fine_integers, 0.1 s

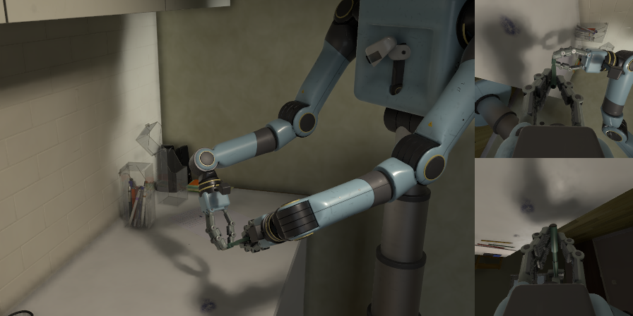R 519 -124 130, 0 55 -83, -100 1 1, 13. L 520 -16 196, 0 -83 -55, 0 -55 83, 9. Camera 1078 919 755, -47 -83 -31, -87 49 0
51944,-12415,13031,-18800,18994,5729,1277,51973,-1603,19644,21572,7,34,921

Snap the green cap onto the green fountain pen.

51921,-12050,13263,-18801,18986,5754,0,51972,-1610,19651,21571,2,47,28
